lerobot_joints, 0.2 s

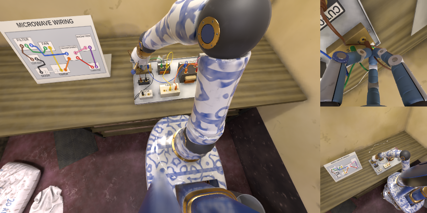R joints 0 14 24 121 0 14 -10, 520 209 926, 46 29 -84, 71 45 54, 0, tips 0 -13 145, 5 2 149, -5 2 149. Torso joints 454. Base. Head -7 66. Camera -1 143 1455, 41 -5 -91, -12 -99 0
{"j1.pos": -0.1, "j2.pos": 14.2, "j3.pos": 24.1, "j4.pos": 120.7, "j5.pos": -0.2, "j6.pos": 13.8, "j7.pos": -10.3, "grip.pos": 0, "thumb_x.pos": 0.0, "thumb_y.pos": -12.8, "thumb_z.pos": 144.7, "index_x.pos": 5.4, "index_y.pos": 2.2, "index_z.pos": 149.1, "middle_x.pos": -5.2, "middle_y.pos": 1.6, "middle_z.pos": 148.8, "t1.pos": 454.3, "forward.pos": 0.0, "left.pos": 0.0, "turn_left.pos": 0.0, "pan.pos": -6.9, "tilt.pos": 65.9}

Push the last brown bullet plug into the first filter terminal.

{"j1.pos": -1.3, "j2.pos": 13.9, "j3.pos": 23.5, "j4.pos": 121.3, "j5.pos": -0.6, "j6.pos": 13.8, "j7.pos": -9.3, "grip.pos": 3, "thumb_x.pos": 0.0, "thumb_y.pos": -12.0, "thumb_z.pos": 144.5, "index_x.pos": -7.4, "index_y.pos": -4.1, "index_z.pos": 141.7, "middle_x.pos": 8.6, "middle_y.pos": -4.7, "middle_z.pos": 140.9, "t1.pos": 454.0, "forward.pos": -0.1, "left.pos": 0.0, "turn_left.pos": 0.0, "pan.pos": -6.9, "tilt.pos": 65.8}
